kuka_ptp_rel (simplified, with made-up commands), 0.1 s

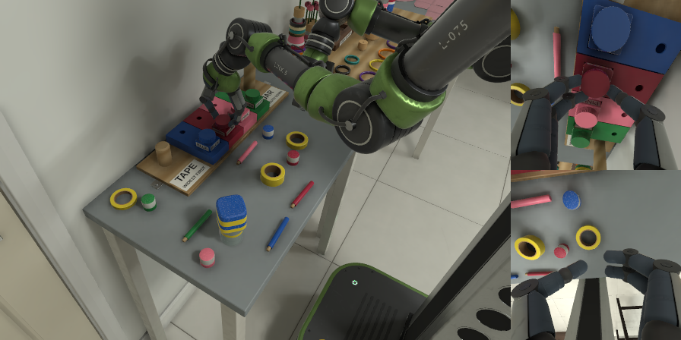R joints -12 -5 106 39 -91 106, 424 -79 111, 0 0 -100, 0 -100 0, 21, tips 0 -19 130, 12 18 130, -12 19 131. L joints -24 17 73 -23 -58 -141, 594 35 75, -3 0 -100, 99 15 -3, 27, tips 0 23 145, 12 -26 146, -12 -17 144. Torso joints 803. Base. Camera 135 650 689, 35 -59 -72, -84 -54 3

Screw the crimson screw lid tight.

R: GRIP(20.7)
L: GRIP(21.4)
L: SET_thumb({thumb_x 0.0, thumb_y 18.6, thumb_z 6.2})
L: SET_index({index_x 0.0, index_y -17.7, index_z 5.9})
L: SET_middle({middle_x 0.0, middle_y -4.7, middle_z 1.4})
